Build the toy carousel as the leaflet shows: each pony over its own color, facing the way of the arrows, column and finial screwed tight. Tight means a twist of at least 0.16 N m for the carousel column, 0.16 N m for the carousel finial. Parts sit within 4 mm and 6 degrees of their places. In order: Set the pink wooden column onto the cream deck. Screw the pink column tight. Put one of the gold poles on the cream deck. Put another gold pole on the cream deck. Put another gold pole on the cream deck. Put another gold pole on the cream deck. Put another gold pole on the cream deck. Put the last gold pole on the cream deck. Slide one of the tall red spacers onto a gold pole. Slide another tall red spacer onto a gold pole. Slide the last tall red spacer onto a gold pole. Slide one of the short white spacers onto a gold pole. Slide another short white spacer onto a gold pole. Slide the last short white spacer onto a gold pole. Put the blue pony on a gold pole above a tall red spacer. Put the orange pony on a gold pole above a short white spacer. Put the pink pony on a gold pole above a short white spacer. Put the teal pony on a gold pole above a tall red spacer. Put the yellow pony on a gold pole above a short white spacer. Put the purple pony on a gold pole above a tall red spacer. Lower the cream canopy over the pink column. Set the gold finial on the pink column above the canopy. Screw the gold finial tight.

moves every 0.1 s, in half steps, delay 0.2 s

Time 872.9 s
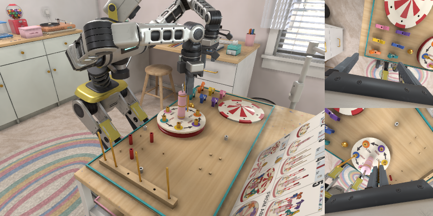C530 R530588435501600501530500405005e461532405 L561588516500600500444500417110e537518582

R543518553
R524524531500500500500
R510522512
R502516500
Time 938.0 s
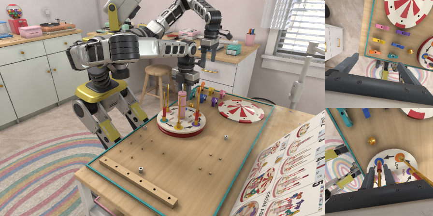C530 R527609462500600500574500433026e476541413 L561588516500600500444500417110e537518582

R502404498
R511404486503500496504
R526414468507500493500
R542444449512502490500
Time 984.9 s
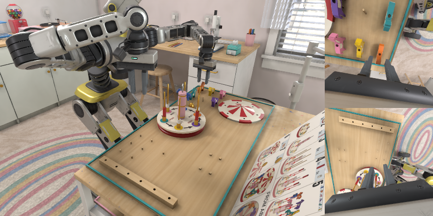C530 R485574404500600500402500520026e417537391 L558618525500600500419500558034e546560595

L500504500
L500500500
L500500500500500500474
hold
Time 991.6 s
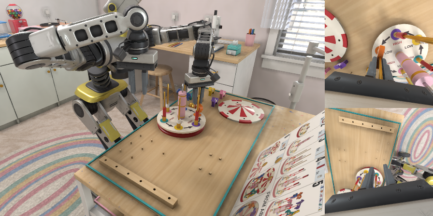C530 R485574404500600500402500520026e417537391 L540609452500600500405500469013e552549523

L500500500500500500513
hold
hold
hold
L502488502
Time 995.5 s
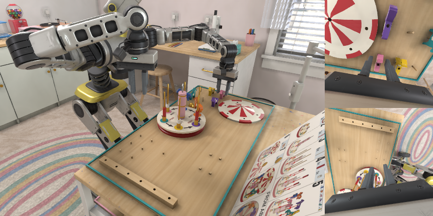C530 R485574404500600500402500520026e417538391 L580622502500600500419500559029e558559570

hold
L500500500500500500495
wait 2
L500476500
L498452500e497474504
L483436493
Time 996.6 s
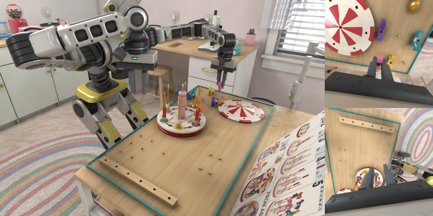C530 R485574404500600500402500520026e417537391 L575608500500600500419500559013e557554570

L407460466502504502500e500470467
L408460462500504502500
L410460460500504500500
L413458455500504500500
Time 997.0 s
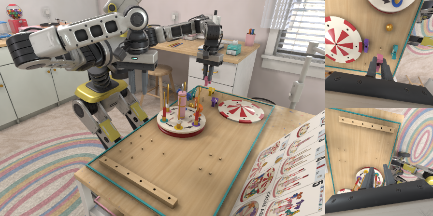C530 R485574404500600500402500520026e417538391 L555599492500600501421500561013e557548565

L419458447500504502500
L422458440500504502500e488464424
L427458433e481462419
L433458428500504500500e474466413
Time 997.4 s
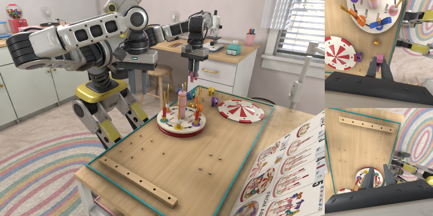C530 R485574404500600500402500521026e417538391 L536590481500600500423500563013e557542552

L435460426e468470414
L435460424500504502500e461472415
L437462427e456474420
L446474434498502500500
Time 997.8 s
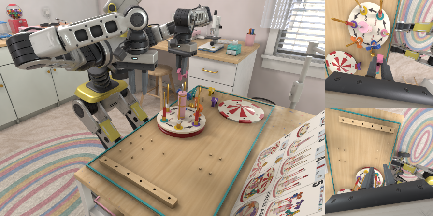C530 R485574404499600500402500520026e417538391 L521580466500600501424499565013e551534533

L455490447498502500500
L474508468
L490520488
L498516498
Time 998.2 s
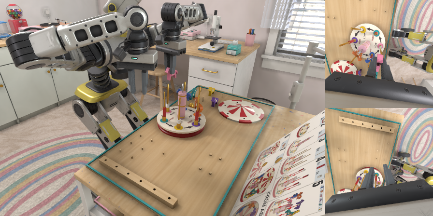C530 R485574404500600500402500521026e417537391 L510576452500600501425499567013e542530517

L500508498
hold
L500502500
hold
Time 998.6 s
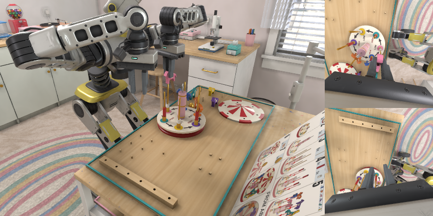C530 R485574404500600500402500520026e417537391 L509579451499600500425499567013e542531516

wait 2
L497508506
L492516511500502498500
L490516510
L491514506
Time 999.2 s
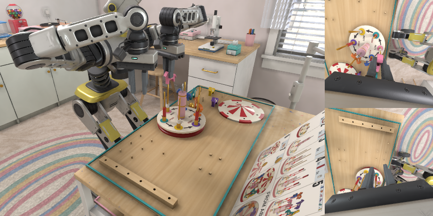C530 R485574404500600500402500520026e417537391 L509580452499600500425499567013e542532516

L495514503
L500514502
L500516500
L500520500
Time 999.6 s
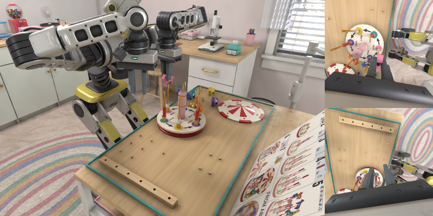C530 R485574404500600500402500520026e417537391 L507583453500600500426500567013e543533516

L500522500e504504503
L500524500
L500532500
L498546500
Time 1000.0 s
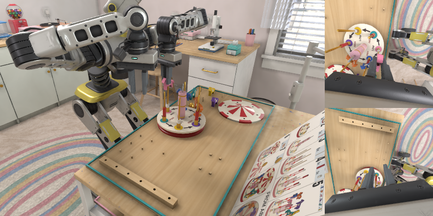C530 R485574404500600500402500520026e417537391 L508587454500600501426500567013e543534516

L500562500498500500500
L500572500
L500560500e505524495
L500540500e501510496
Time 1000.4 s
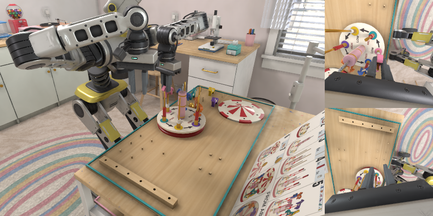C530 R485574404500600500402500520026e417537391 L507597453500600500426500567013e545539515

L500526500e501510496
L500520502
L500512500
hold
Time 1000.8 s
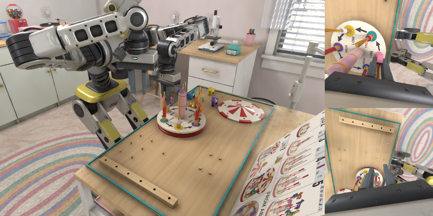C530 R485574404500600500402500520026e417537391 L507607453500600500426500567013e546543514

L500500500
hold
hold
L500500500500500500514
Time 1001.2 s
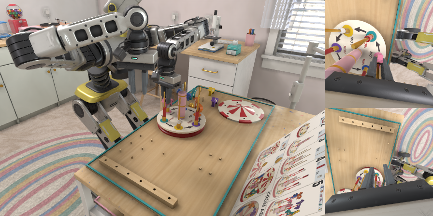C530 R485574404500600500402500520026e417537391 L507609454500600500426500567013e546544514

hold
hold
hold
L500496500
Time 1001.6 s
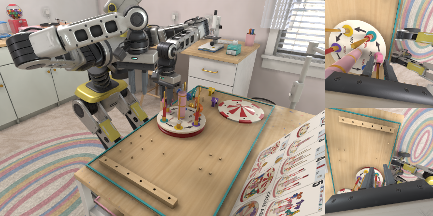C530 R485574404500600500402500520026e417538391 L507609454500600500426500567027e546544514

L500472500
L502442502
L509422514
L521420529500498500500
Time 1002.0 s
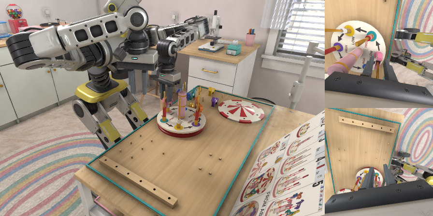C530 R485574404500600500402500520026e417538391 L507605454500600500426500567027e546543514

L539442550500496500500e521470561
L552472569502494500507e529484579
L556498578502494500500e534502586
L558514579500496500500e533516590
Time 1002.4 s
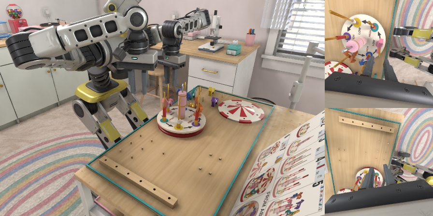C530 R485574404500600500402500520026e417537391 L514590462500600499425501566030e548536523

L558522579500496500500e527518593
L558524580502494500500
L556520578502494500500
L556522578502494500500
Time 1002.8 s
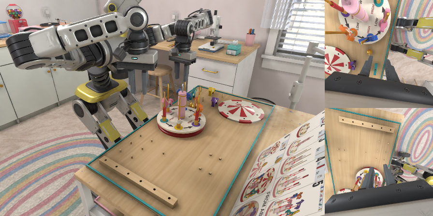C530 R485574404500600500402500520026e417537391 L526593479500600499422501563034e555538543

L555532576502494500500
L550544569500496498500
L535558550500496498500
L523564529e498528532
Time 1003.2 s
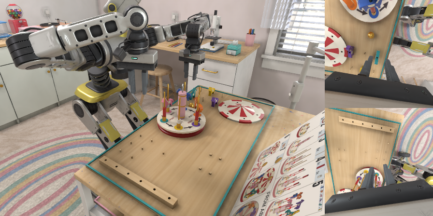C530 R485574404500600500402500520026e417538391 L538599496500600500419500559034e557545564

L511554514e499518514
L503536505
L500518500
hold
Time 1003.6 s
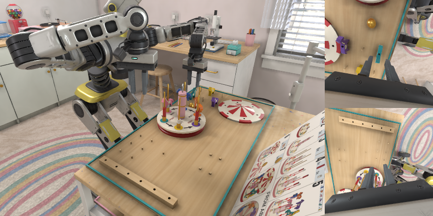C530 R485574404500600500402500521026e417537391 L542612502500600500419500558034e556551573

L500500500
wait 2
L500528500
L500554500500498502500
L500556500
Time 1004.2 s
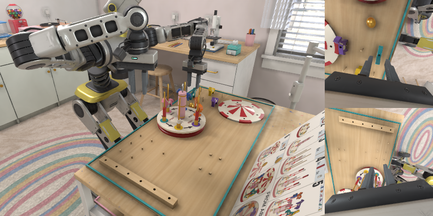C530 R485574404500600500402500520026e417538391 L542614502501600500419501558034e556552573

L500540500
L500522500
hold
hold
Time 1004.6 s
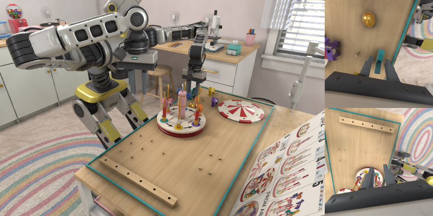C530 R485574404500600500402500520026e417538391 L542624502499600500418500557034e557557572

L500498500500500500474
hold
hold
hold
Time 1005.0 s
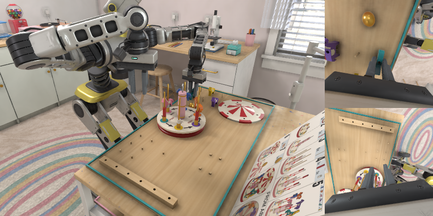C530 R485574404500600500402500520026e417538391 L542624502500600500418500557014e557557572

hold
L500500500500500500494
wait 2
L500478500
L500452500
L500428500e495464507
L500412500
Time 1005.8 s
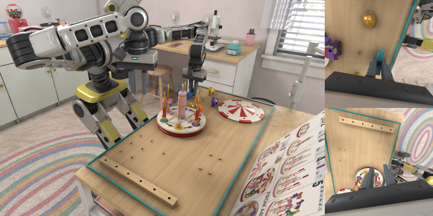C530 R485574404500600500402500520026e417538391 L542621502499600500418500557014e557557572

L500400500
L498398498502504500500
L492404486500514500500
L484416477500524500500e496458469
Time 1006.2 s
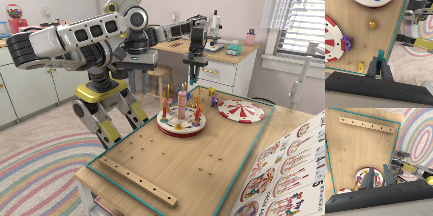C530 R485574404500600500402500520026e417538391 L542601502500600500418500558014e555549573

L480444468500530500500e498462459
L477470463500534500500e503478456
L477488461500536500500
L477494461500538500500
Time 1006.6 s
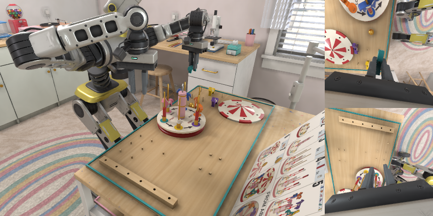C530 R485574404500600500402500520026e417538391 L539586497500600500431500572014e555540568

L477494461500538500500
L477494461500538500500
L477494461500536500500
L477494461498536500500
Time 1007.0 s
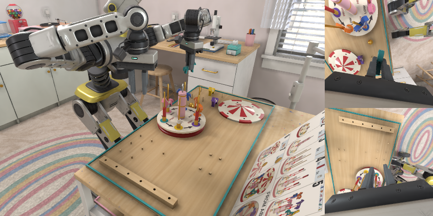C530 R485574404500600500402500520026e417537391 L534584488500600501454499589014e556539557

L477494461498536500500
L477494463500538502500e494492458
L477494463500538500500
L477492461500536500500
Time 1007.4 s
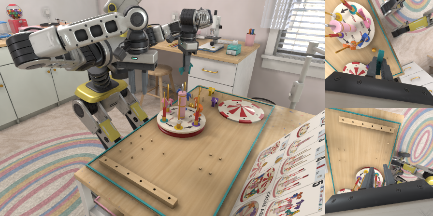C530 R485574404500600500402500520026e417537391 L529583479500600500480500598014e555538547

L477494461500536500500
L477494461500538500500
L477494461498538500500
L477494463498536500500
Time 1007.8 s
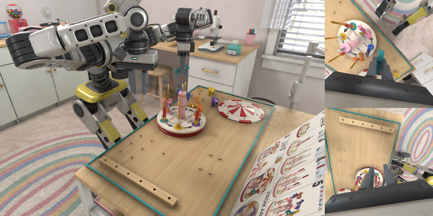C530 R485574404500600500402500520026e417537391 L524581471500600501509499600014e553537537

L477494463500536500500
L477492461500538500500
L477492461500538500500e479494459
L477494463500536500500
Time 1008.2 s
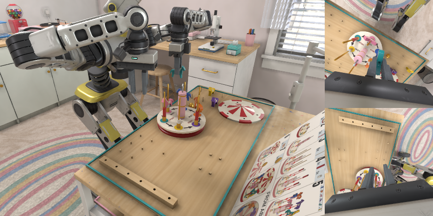C530 R485574404500600500402500520026e417537391 L519580462500600501537499593014e551537527

L475494461500536500500
L475494461498538500500
L477494463498538500500
L477492463500536500500
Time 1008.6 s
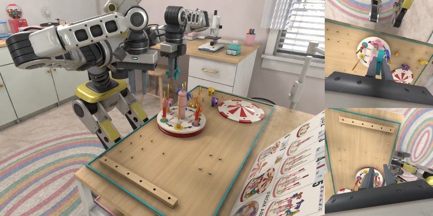C530 R485574404500600500402500520026e417537391 L513578454500600501561499579014e546537518

L477494461500536500500
L477494461500536500500
L477494461500536502500e470496468
L477496461498536502500
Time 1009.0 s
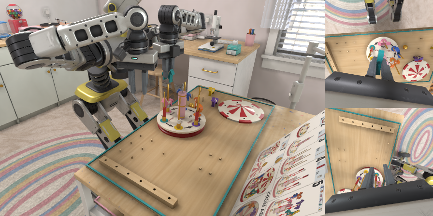C530 R485574404500600500402500520026e417537391 L508577445500600501581499558014e540538509

L480504466498534500500
L483514472500528500500
L491522484500516500500
L497524495
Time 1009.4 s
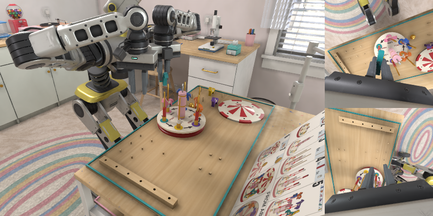C530 R485574404500600500402500520026e417537391 L504577438500600501594500535014e534538502

L500518500
L500510500
hold
hold
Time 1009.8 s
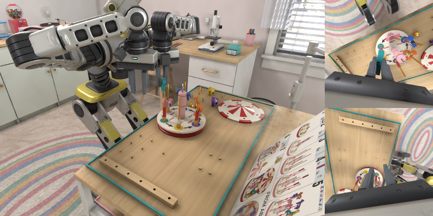C530 R485574404500600500402500520026e417537391 L503581436500600500595500531014e533540500

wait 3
L506508501
L512516502
L514518503
L510514502498502500500
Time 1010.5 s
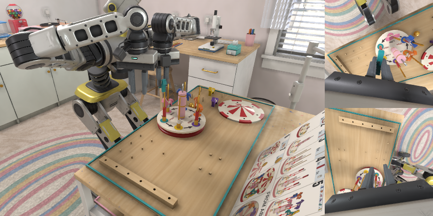C530 R485574404500600500402500520026e417537391 L504583436500600500595500531014e533541500

L506512501
L502514500500500500500
L500518500
L498520500
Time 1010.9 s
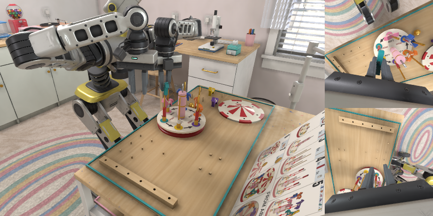C530 R485574404500600500402500520026e417537391 L506586437500600500595500531014e536543501

L500520500
L500522500
L500534500e504510501
L500544500
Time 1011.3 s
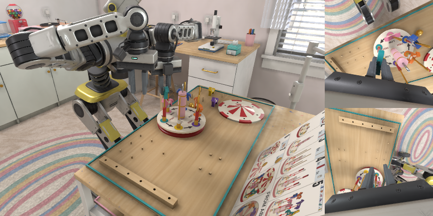C530 R485574404500600500402500521026e417537391 L506590437500600500595500531014e536545501

L500548502
L500546502
L500536500
L500524500
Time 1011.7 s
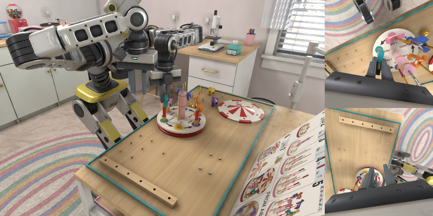C530 R485574404500600500402500520026e417537391 L506600437500600500595500531014e537549501

L500516500
L500512500
hold
hold
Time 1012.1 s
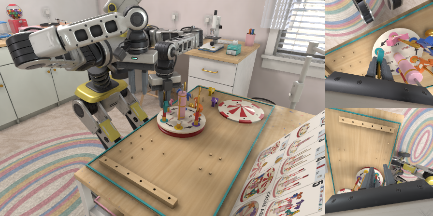C530 R485574404500600500402500520026e417537391 L505605437500600500595500531014e538552501

hold
L500500500500500500513
hold
hold
hold
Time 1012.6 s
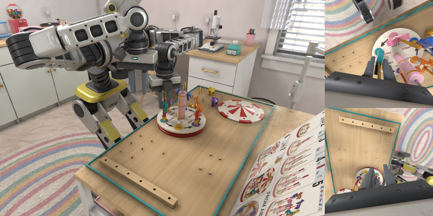C530 R485574404500600500402500520026e417537391 L505605437500600500595500531027e538553501

L500484500
L500454500
L500426500e491456502
L500406500
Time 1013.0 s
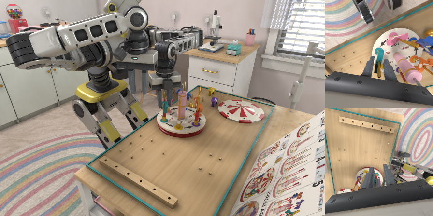C530 R485574404500600500402500520026e417537391 L506603437500600500595500531027e538552501

L505402507500494500500
L511410518500486500500
L516436532500478500507
L522470543502470500500
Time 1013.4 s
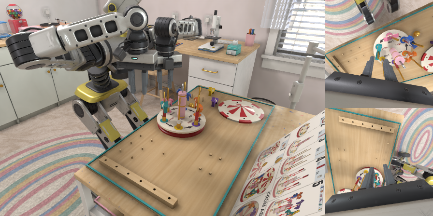C530 R485574404500600500402500521026e417537391 L506583438500600500594500534027e536542502

L525500550502464500500e534492545
L527516552500462500500
L527522550500464500500
L525524550502464500500
